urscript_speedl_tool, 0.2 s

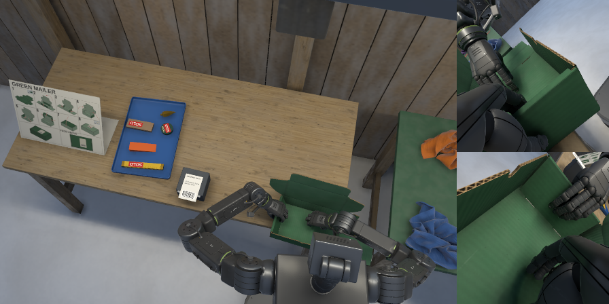R 326 1776 496, 12 99 8, -92 8 37, 40, tips 13 13 105, 18 65 106, 3 66 105, -10 66 102, -23 67 92. L 154 1757 527, 3 100 -6, -95 5 30, 17, tips 15 -32 104, 19 -62 105, 4 -63 105, -11 -63 102, -23 -60 92. Base. Camera 2594, -2 90 43, 100 2 0

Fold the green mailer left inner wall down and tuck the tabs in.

speedl(in_tool([-0.001, 0.003, -0.003, 0.00, 0.00, 0.00]), a=5) # right
rq_move(121) # right
set_thumb([0.000, 0.000, 0.000]) # right
set_index([0.000, 0.000, 0.000]) # right
set_middle([0.000, 0.000, 0.000]) # right
set_ring([0.000, 0.000, 0.000]) # right
set_little([0.000, 0.000, 0.000]) # right
speedl(in_tool([0.003, 0.003, -0.020, 0.23, -0.07, 0.02]), a=5) # left
rq_move(249) # left
set_thumb([0.000, 0.000, 0.000]) # left
set_index([0.000, 0.000, 0.000]) # left
set_middle([0.000, 0.000, 0.000]) # left
set_ring([0.000, 0.000, 0.000]) # left
set_little([0.000, 0.000, 0.000]) # left
set_base([0.000, 0.000, 0.00])
